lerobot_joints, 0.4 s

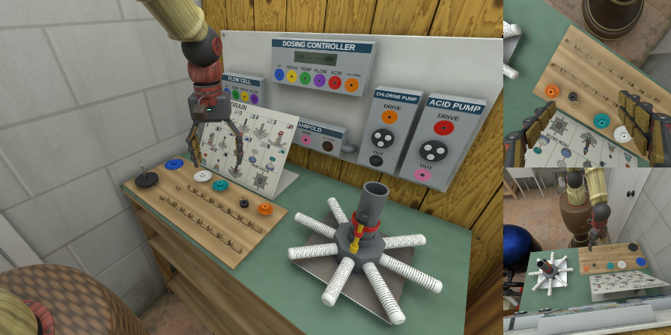R joints 1 6 37 94 -1 43 -23, 557 -8 231, 0 -1 -100, -40 92 -1, 100. Torso joints 289. Base. Camera 113 -348 571, 73 39 -56, 45 -89 -3
{"j1.pos": 0.6, "j2.pos": 5.7, "j3.pos": 36.8, "j4.pos": 93.6, "j5.pos": -1.1, "j6.pos": 43.5, "j7.pos": -23.1, "grip.pos": 76, "t1.pos": 289.3, "forward.pos": 0.0, "left.pos": 0.0, "turn_left.pos": 0.0}

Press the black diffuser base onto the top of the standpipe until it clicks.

{"j1.pos": -12.1, "j2.pos": 10.5, "j3.pos": 37.3, "j4.pos": 90.2, "j5.pos": 0.0, "j6.pos": 41.5, "j7.pos": -16.2, "grip.pos": 76, "t1.pos": 289.3, "forward.pos": 0.0, "left.pos": 0.0, "turn_left.pos": 0.0}
